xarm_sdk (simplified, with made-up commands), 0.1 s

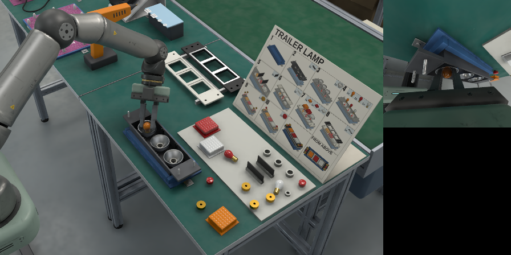R 549 61 57, -46 -45 -77, 70 -72 0, 22. Base. Camera 33 -871 1089, 42 57 -70, 81 -59 1
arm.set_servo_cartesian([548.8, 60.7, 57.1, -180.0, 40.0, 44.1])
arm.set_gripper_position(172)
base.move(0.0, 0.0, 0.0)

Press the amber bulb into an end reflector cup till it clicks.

arm.set_servo_cartesian([549.4, 61.5, 60.1, -180.0, 40.0, 44.1])
arm.set_gripper_position(0)
